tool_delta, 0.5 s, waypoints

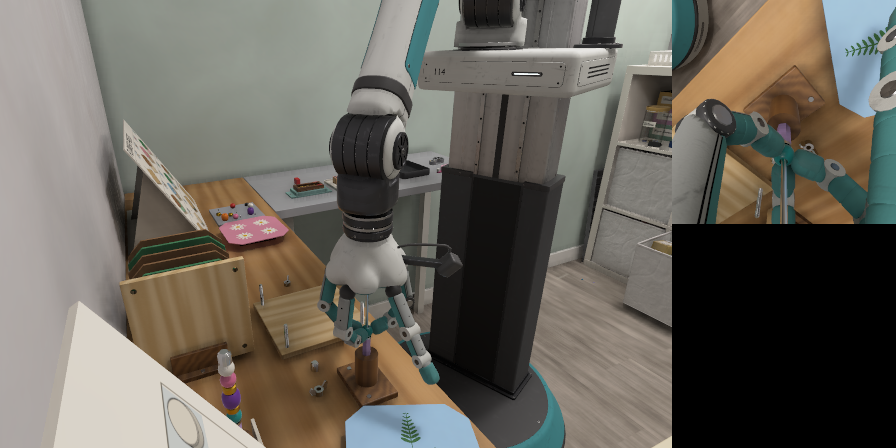R 33 358 474, 0 100 0, -94 0 -34, 11, tips 0 -14 132, 104 -34 137, 8 11 132, -8 11 133, -104 -34 137. Camera 444, -1 38 92, 100 2 0

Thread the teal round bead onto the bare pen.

R500500500500500499502t500499500i501500500m500501500r500501500l500500499
